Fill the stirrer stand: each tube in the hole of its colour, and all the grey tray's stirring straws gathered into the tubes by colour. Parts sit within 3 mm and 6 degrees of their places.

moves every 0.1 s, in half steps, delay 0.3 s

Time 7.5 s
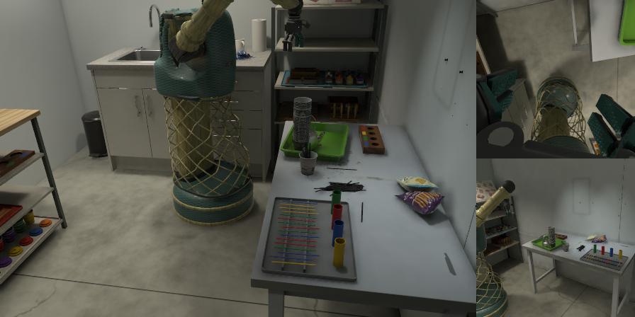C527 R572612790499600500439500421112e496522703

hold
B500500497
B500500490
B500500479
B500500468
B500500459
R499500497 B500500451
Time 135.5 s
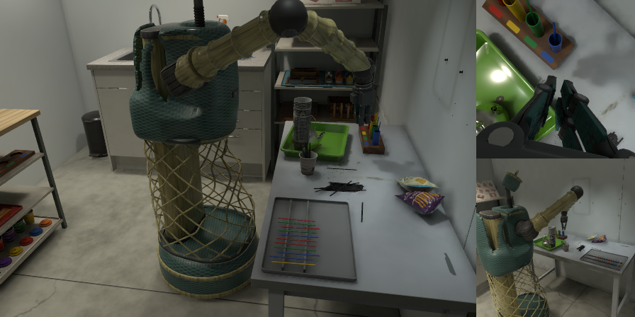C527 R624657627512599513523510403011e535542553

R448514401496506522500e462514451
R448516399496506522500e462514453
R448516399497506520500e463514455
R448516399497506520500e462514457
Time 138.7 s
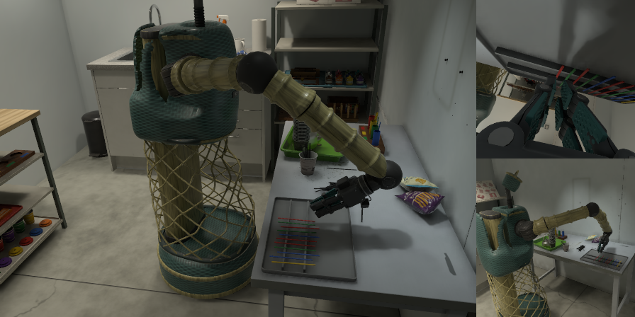C527 R556683508420557517479500402011e511574515

R496506501
hold
hold
hold
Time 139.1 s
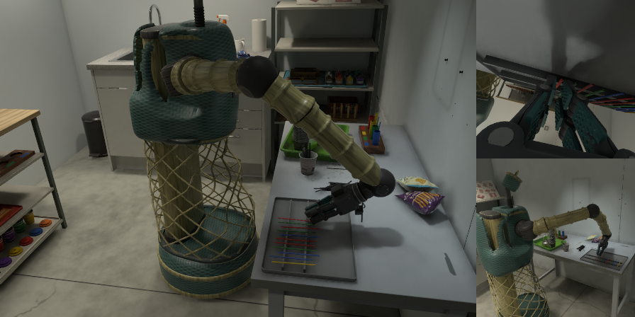C527 R554689508420557517479500402011e511576514

hold
R501498503
hold
hold
R500498500
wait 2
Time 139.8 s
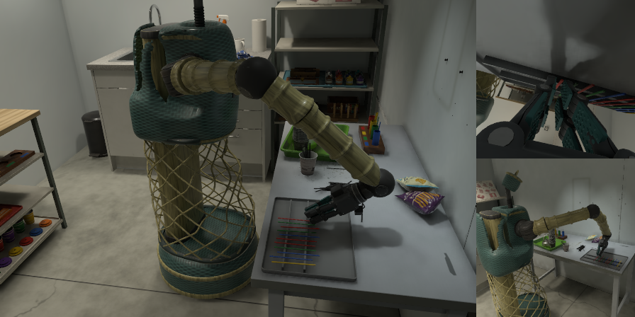C527 R554689508420557517479500402011e511576514

R499500502500500500496
hold
hold
hold
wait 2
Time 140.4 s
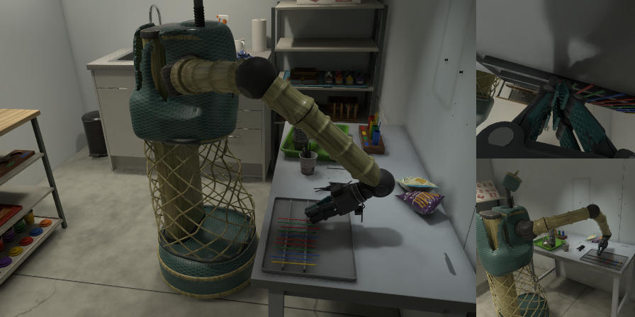C527 R554689508420557517479500402004e510576514

R500482500
R501464503501500498500
R506446508501496490500
R509438518502494482500e455448489
R517430531502492475500e446438490
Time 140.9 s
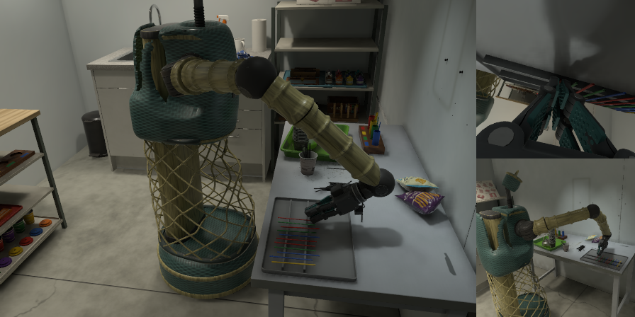C527 R554686508420558517479500402003e509573514

R526430547503492473500e453442494
R534432565503492473500e463444502
R537436575503492473500e470448506
R541440582502492475500e481454510
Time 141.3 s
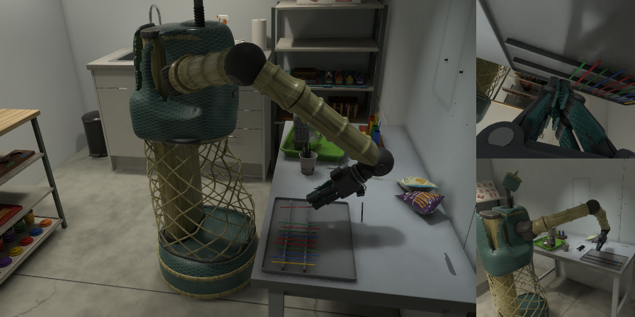C527 R556675512427567515483504402003e502564512

R544446587502494477500e491460514
R547452591504494478500e500466517
R547456591503494480500e506470519
R548460593502494482500e514472522
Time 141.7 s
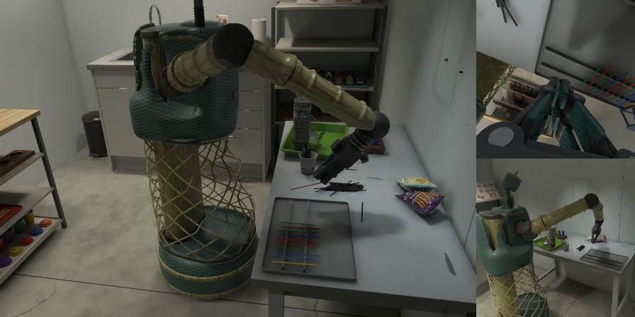C527 R565660530442581511492508401003e495550514

R548464593502494482500e519474524
R550466594502496482500e520474526
R549468596503496480500e524476528
R550470598504494482500e527478531
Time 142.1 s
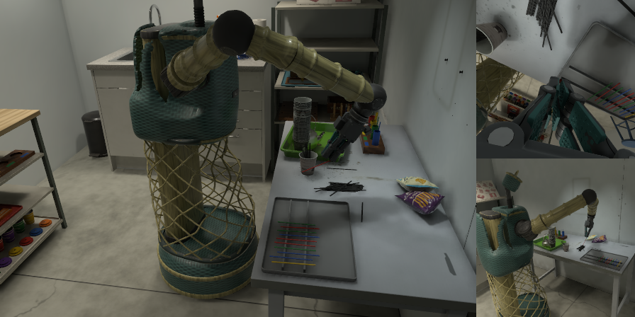C527 R575650549455589510498510400003e498544519

R550470598504494482500e532480535
R551474596502496482500e532480535
R549474596502496482500e535480538
R549476596503494484500e537482540
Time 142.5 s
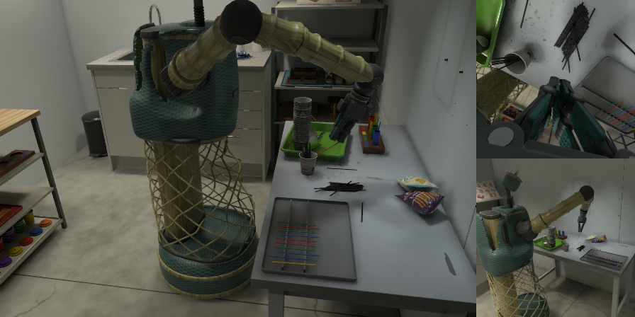C527 R586644570466594509504511401003e504538526

R551478596503494484500e537486540
R553480597502496482500e538486543
R551482596502496482500e538486547
R551482596502494482500e540486550
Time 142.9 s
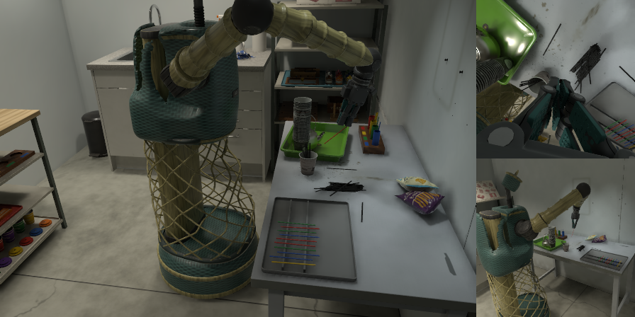C527 R595639588477597509509511401003e510535533

R552482599502494482500e539486552
R555484598502496482500e540488554
R555486598503496480500e540492556
R553488597503494480500e540492556
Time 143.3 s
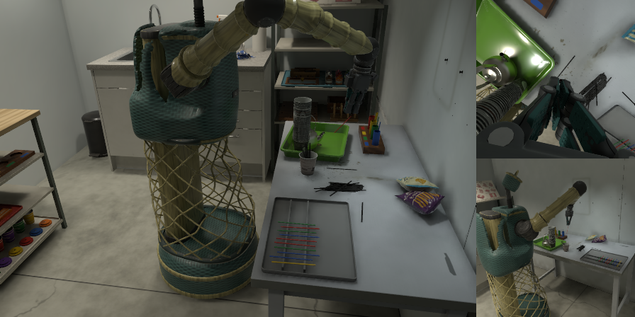C527 R606634609489599509514511402003e519532544

R555488598503494480500e540492561
R555492598503494480500e539494563
R555494598504494478500e537496564
R557496598504494476500e536496568
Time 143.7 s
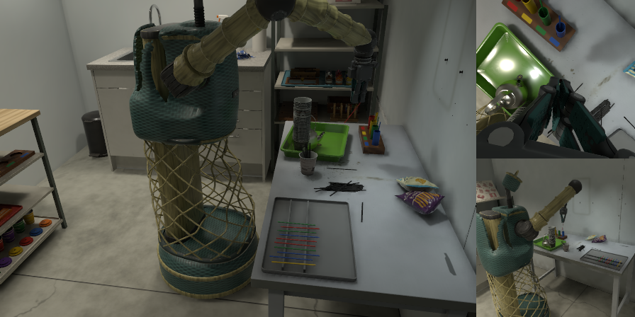C527 R619631632504599511520510403003e530529560

R557498596502492475500e535498570
R558504595503492473500e532500571
R557508590504492472500e529500569
R552512575504492472500
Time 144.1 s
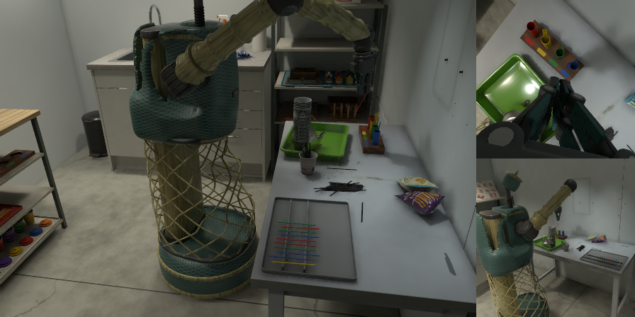C527 R631629653519597513526508404003e538528574

R546516563504492472500
R537520545503492473500
R527520531502492477500
R516512514501496485500
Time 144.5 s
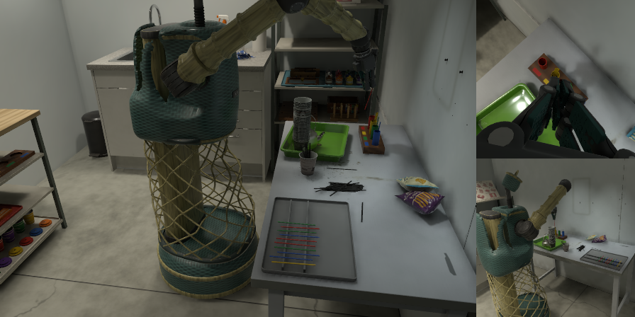C527 R643631671536592516533504406003e543527589

hold
R501502498501500498500
hold
hold
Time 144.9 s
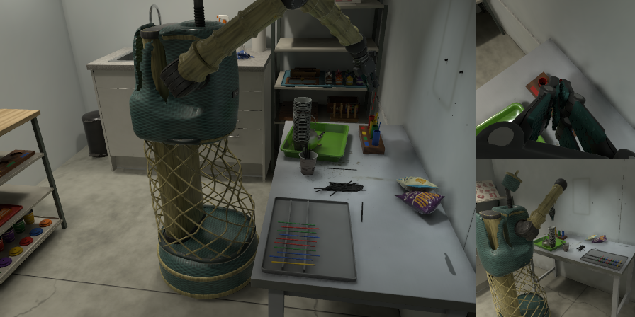C527 R648634677547586519538500407003e544526595

R501498498
hold
R504504508
R507512522e514514514
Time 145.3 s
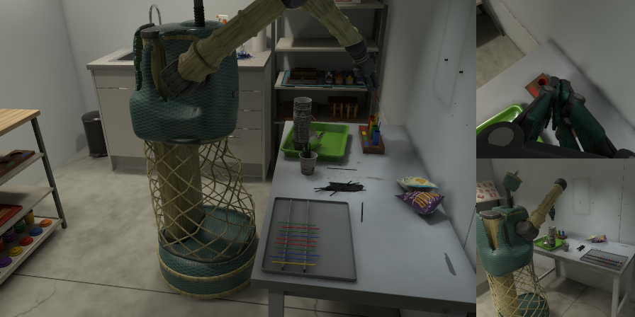C527 R648635677548586519538500407003e544526595

R511520534
R515528541
R513534541
R509540529
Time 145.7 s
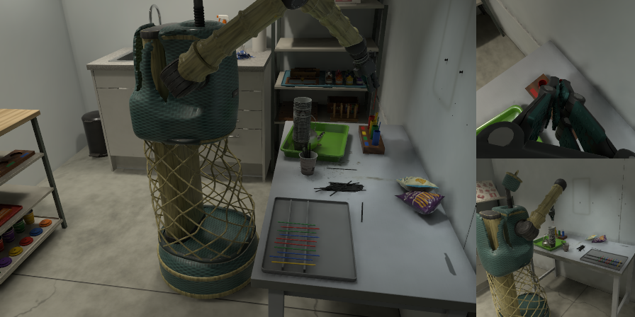C527 R649636679548586519538500407003e545527596

R504548514
R501554504e518526515
R501562503e518528515
R501568503e517526523
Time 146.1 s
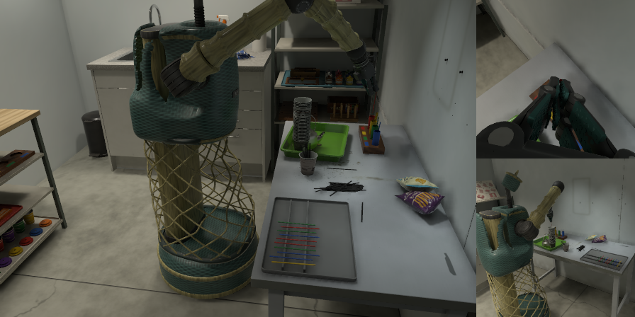C527 R652644687548586519537500407003e550532606

R499570502e517524529
R497566501e515524529
R498546499e510516520
R498522499502500501500e505506510
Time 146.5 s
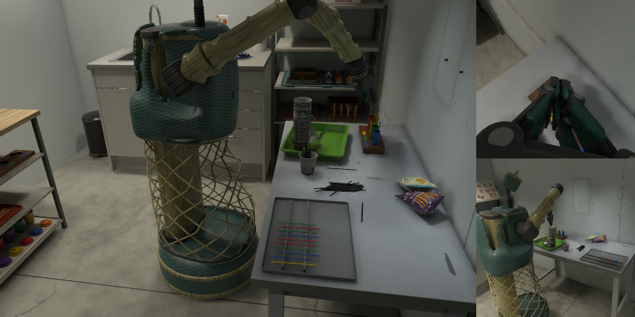C527 R652656687548586519538500407003e554537609

Re501500503
hold
hold
hold
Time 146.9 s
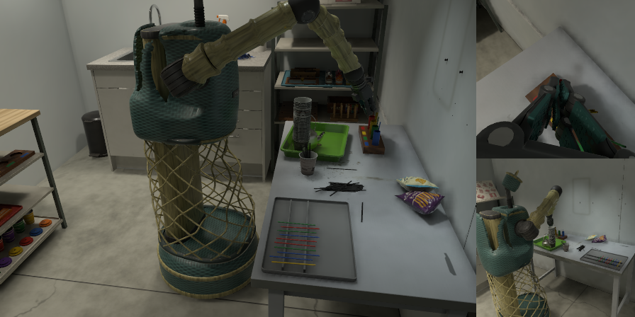C527 R652666687548586520538501407003e556540613

hold
R498500499
hold
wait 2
R500498500500500500505
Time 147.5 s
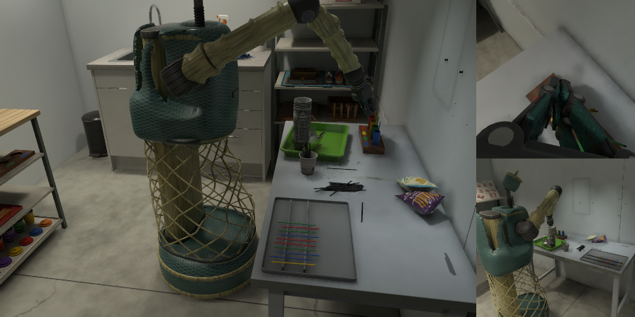C527 R652666687547586520537501407003e556540613

hold
R500500500
hold
R496490499
R489474496
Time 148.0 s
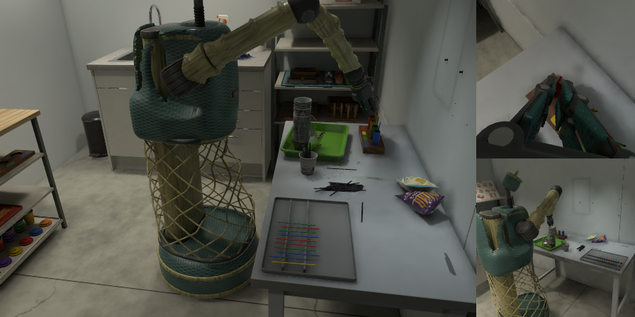C527 R652666687547586520537501407011e556540613

R482464490498502506500
R477466481497504514500
R472474465496506522500
R467480450497506527500e496516420
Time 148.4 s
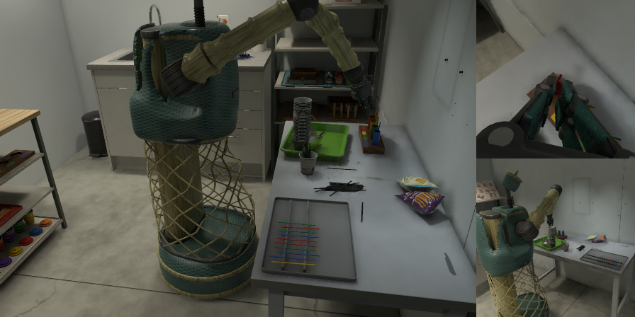C527 R649662686546586519537501407011e554537611

R459484435497506527500e492516414
R454490418497506527500e486510414
R453492405497506527500e479506414
R452496401496506524500e476506417
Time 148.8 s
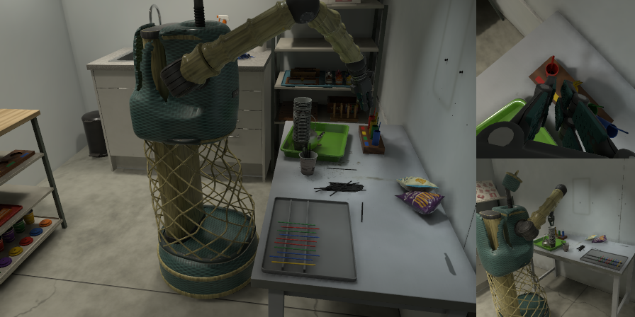C527 R642657676531594515532505405011e552539595

R450502400496506524500e473506421
R452504396496506522500e472506422
R454506397497506520500e469506425
R454508395497506520500e468508429
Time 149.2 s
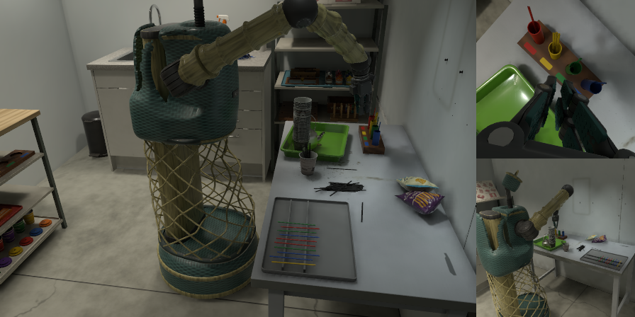C527 R631656656515598512527508404011e547540577

R454510397495506520500e467510431
R454510397496504518500
R454512395496504518500
R456512396498504518500e466512441
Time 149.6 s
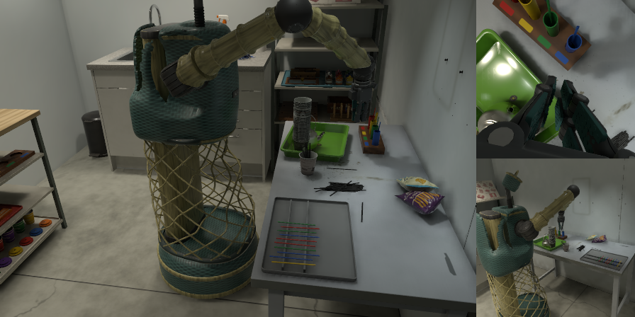C527 R621657634502599510521510403011e540541561

R458512396498504518500e466516441
R457514398496504518500e464514445
R455514397496506518500e464514447
R454514397496506518500e462512451
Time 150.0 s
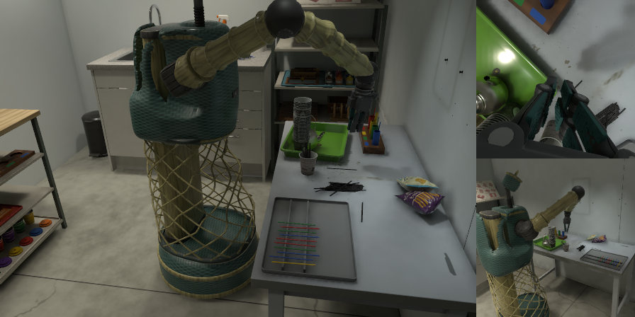C527 R613659614491599509518511402011e533542551

R456514396497504516500e463512453
R458516396497504516500e465514456
R456516396496504518500e465514460
R455516397496504518500e468516463
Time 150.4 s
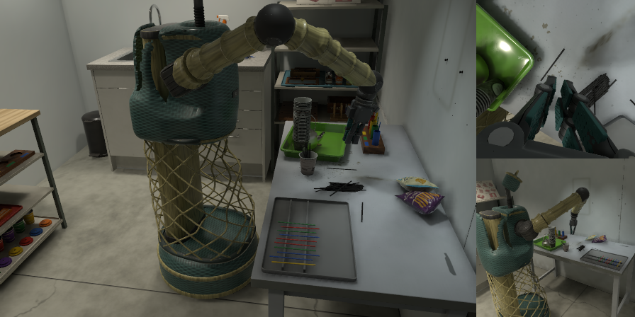C527 R603662592479597508513511401011e525545539

R457516398497504516500e468514465
R457516398497504516500e471516469
R456516396496504518500e475518470
R457518398496504518500e476518472
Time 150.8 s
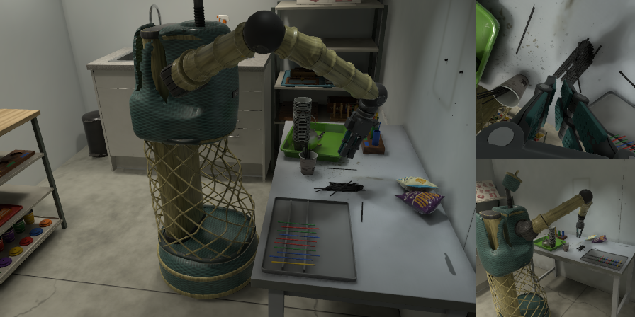C527 R593665570468594508508511401011e517548529

R457518400496504518500e481520476
R457518400495504520500e482522479
R457518400495504520500e488522481
R457520400495506520500e491524482
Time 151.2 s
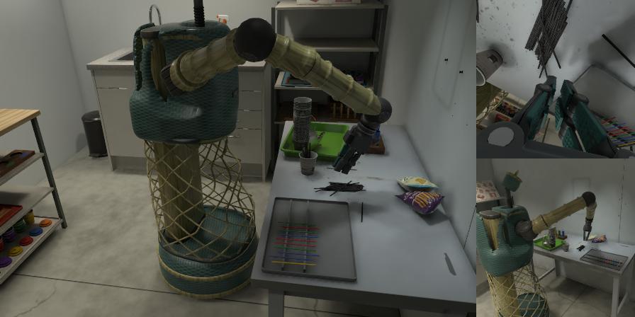C527 R584669548457590507504510401011e510552522

R457520400497506520500e495526485
R457522400496506522500e502532488
R455522404495506526500e507534492
R457522411495506526500e514534496
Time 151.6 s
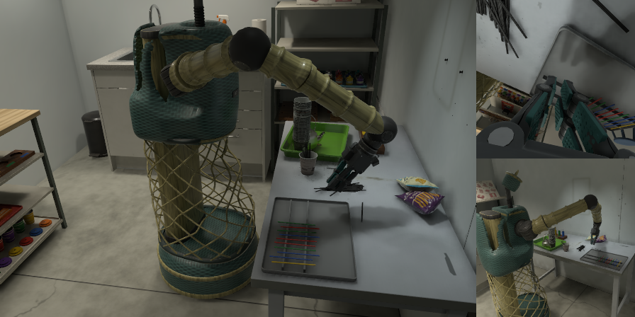C527 R574673526445583508498508400011e507557517

R461520423495506526500e521536501
R467518437493506527500e527542503
R475516457493504525500e532540507
R481512474496504524500
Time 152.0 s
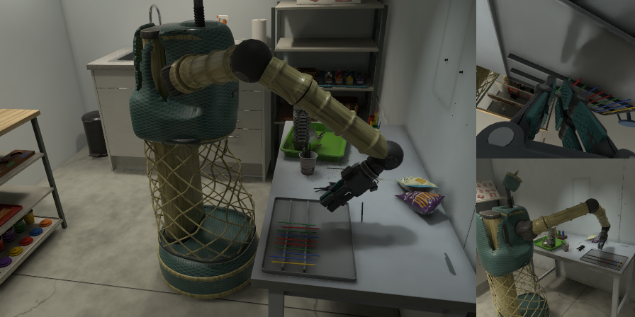C527 R565678506431572510492506401011e508564515

R489506490496504518500
hold
hold
R501498503
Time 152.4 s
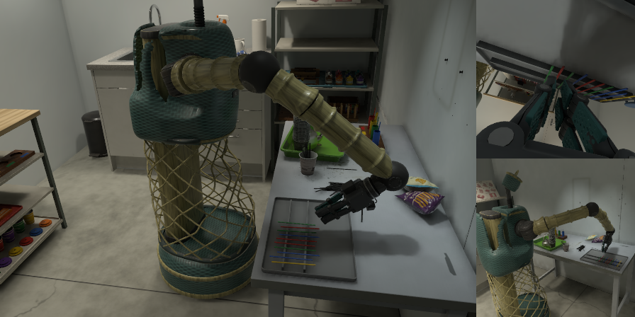C527 R559681498420559511487501401011e513572516

hold
hold
R491516501
R482530502
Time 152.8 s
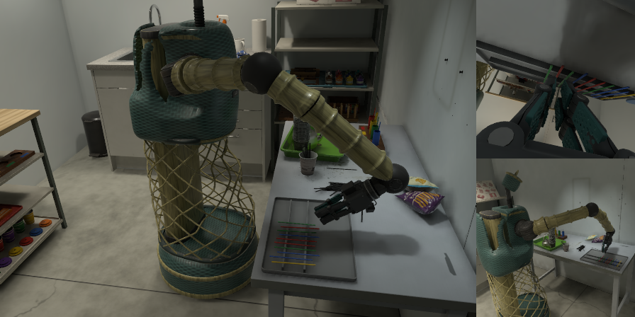C527 R559681498419558511487500401011e515574517

R480536503
R484530503
R493516502
R497504501500500500500
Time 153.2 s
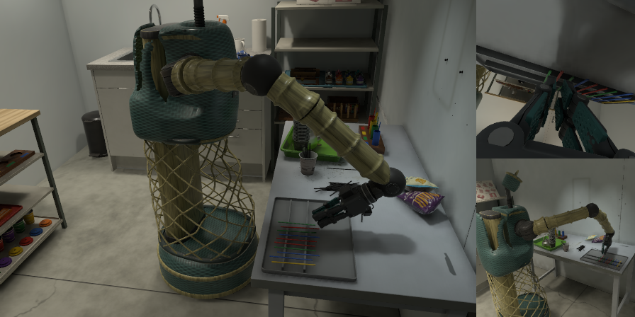C527 R557685498419557511487500401011e514575517

hold
hold
hold
hold
hold
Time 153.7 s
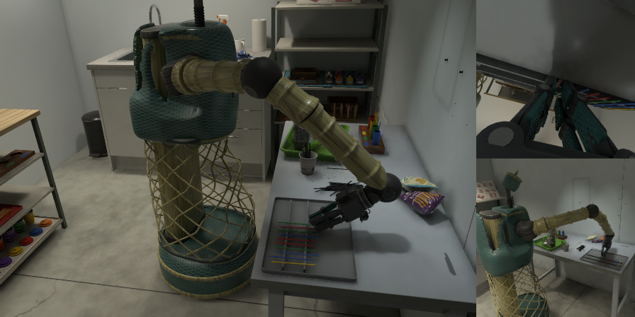C527 R555688498419557511487500401011e514577516

R502498501
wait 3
R499500502500500500496
hold
hold
R500498500
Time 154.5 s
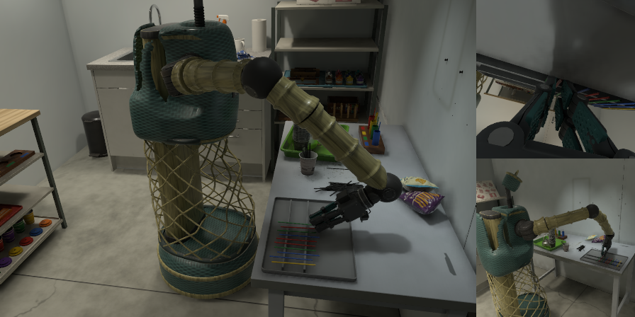C527 R556688498419557511487500401011e515577516

hold
hold
hold
R499482502
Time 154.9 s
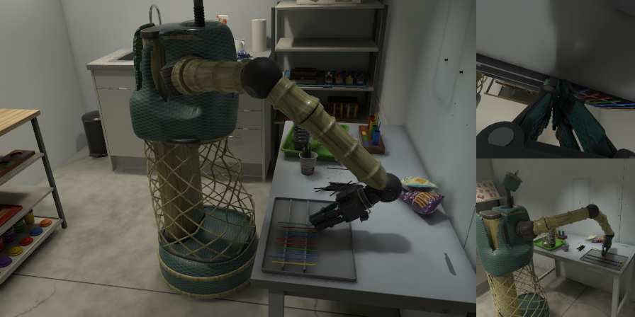C527 R556688498419557511487500401003e515577516

R501466503501500498500e485480495
R505460510501496490500e472466490
R509466518502494482500
R518464534502494475500
R526462552503494473500
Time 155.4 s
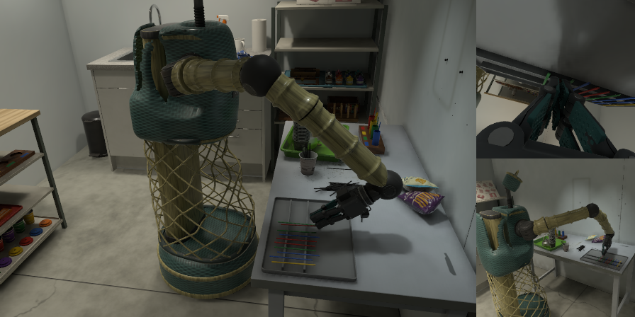C527 R556684498420559511487501401003e511572515

R534456571504492472500e463448498
R539456583504492472500e466454499
R542458593505494474500e479458505
R545460596504494476500e490460511
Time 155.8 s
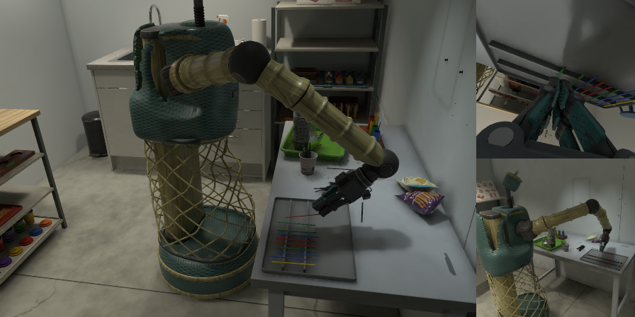C527 R559678505429570508492504400003e505564514

R548462599504494478500e497466514
R546464599505496480500e503470516
R546466599505496480500e510472520
R547468601503496480500e514472522
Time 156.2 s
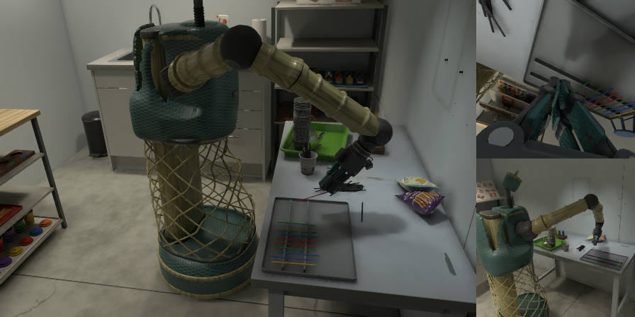C527 R568669524444583506499507400003e501554515

R547470601502496482500e519476524
R549470602504496482500e522478527
R549472602504494482500e525480530
R549472602504496482500e527478533
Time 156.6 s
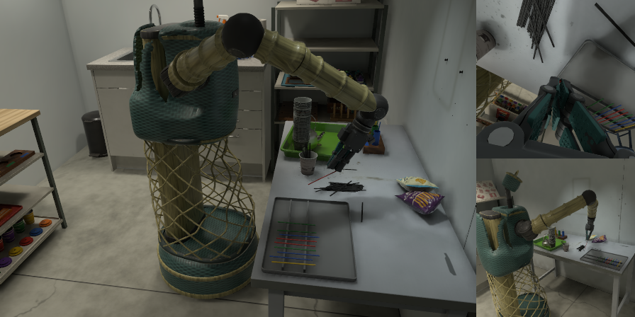C527 R579661545457590506504509400003e503547520

R549472602504496482500e530480534
R548474599504496482500e532482535
R550474600503496484500e535482540
R549474602503496484500e536482542
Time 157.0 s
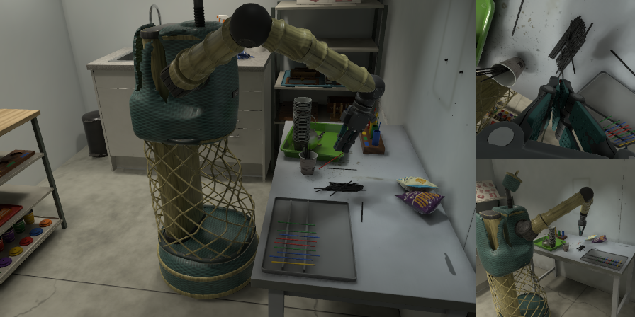C527 R590654570470595507510510401003e510541529

R548476604502496482500e535484544
R549476602502496482500e535484546
R550476600504496482500e536484549
R550476600504496482500e537484551
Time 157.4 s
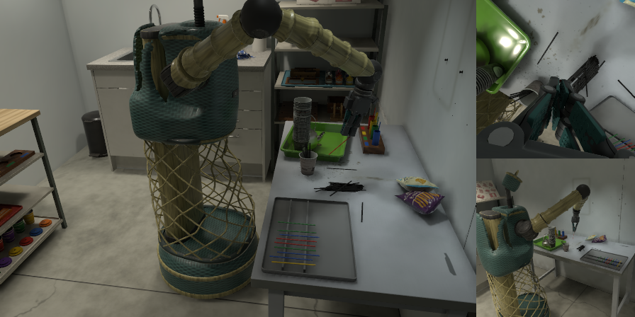C527 R600649589480598507514510401003e516538536

R549478602504494482500e536486553
R552478601502494482500e537488558
R552478601502496482500e536488559
R552480601505496480500e534488561
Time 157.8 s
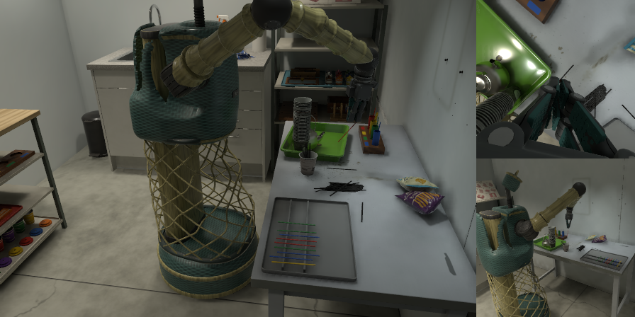C527 R610644611493599508518510402003e524534547

R553480601505494480500e533490563
R554482600503494480500e534492565
R554484600504494478500e532492566
R556484600504494476500e529492569
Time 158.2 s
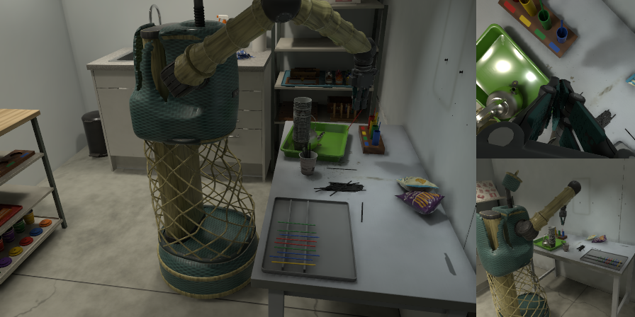C527 R623639635507599511524509403003e534531563

R557486598503494473500e525490573
R556490594504494472500e524490572
R551494586504492470500e517490565
R546498569504492472500
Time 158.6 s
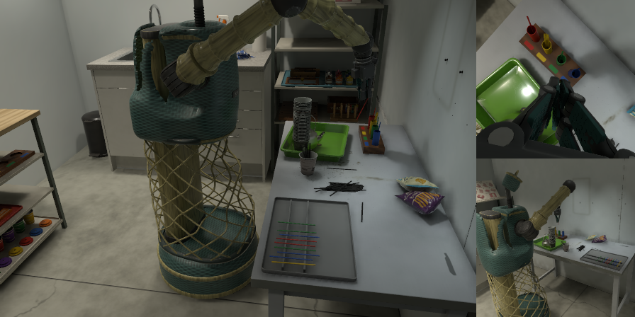C527 R633635654520597513529507405003e539529575

R538500549505492474500
R529504531504494476500
R516504514
R506502502500500494500
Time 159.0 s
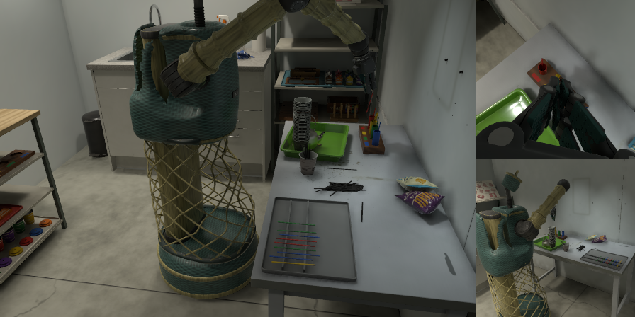C527 R645634674541590517536502407003e544527592

hold
hold
R501500498
hold
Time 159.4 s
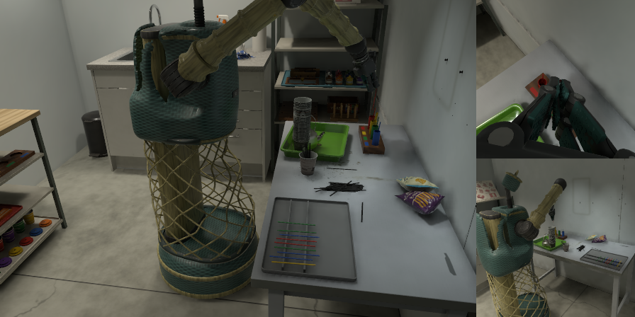C527 R648635677548586519538500407003e543525596

R499500497
R499500497
hold
hold
